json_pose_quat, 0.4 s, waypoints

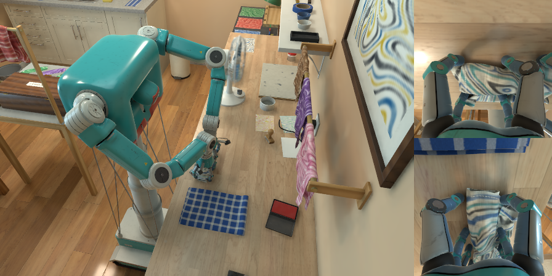R 363 -26 923, -4 1 -100, -71 70 4, 81, tips 0 -49 123, 45 0 123, 0 46 123, -46 0 123. L 358 95 924, -5 0 -100, 72 -69 -4, 83, tips 0 48 123, 48 0 123, 0 -48 123, -48 0 123. Base. Camera 582 -909 2011, -16 71 -69, 98 22 -1
{"right": {"position": [0.363, -0.026, 0.923], "rotation": [0.019, 0.387, -0.922, -0.012], "gripper": 0.081, "thumb": [0.000, -0.049, 0.123], "index": [0.045, 0.000, 0.123], "middle": [0.000, 0.046, 0.123], "ring": [-0.046, 0.000, 0.123]}, "left": {"position": [0.358, 0.095, 0.924], "rotation": [0.010, -0.920, -0.392, 0.022], "gripper": 0.083, "thumb": [0.000, 0.048, 0.123], "index": [0.048, 0.000, 0.123], "middle": [0.000, -0.048, 0.123], "ring": [-0.048, 0.000, 0.123]}, "base": [0.000, 0.000, 0.000]}

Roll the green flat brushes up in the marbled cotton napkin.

{"right": {"position": [0.362, -0.027, 0.923], "rotation": [0.020, 0.387, -0.922, -0.008], "gripper": 0.076, "thumb": [0.000, -0.051, 0.123], "index": [0.037, 0.000, 0.123], "middle": [0.000, 0.038, 0.123], "ring": [-0.039, 0.000, 0.123]}, "left": {"position": [0.359, 0.095, 0.924], "rotation": [0.005, -0.920, -0.392, 0.017], "gripper": 0.072, "thumb": [0.000, 0.044, 0.123], "index": [0.041, 0.000, 0.123], "middle": [0.000, -0.040, 0.123], "ring": [-0.041, 0.000, 0.123]}}
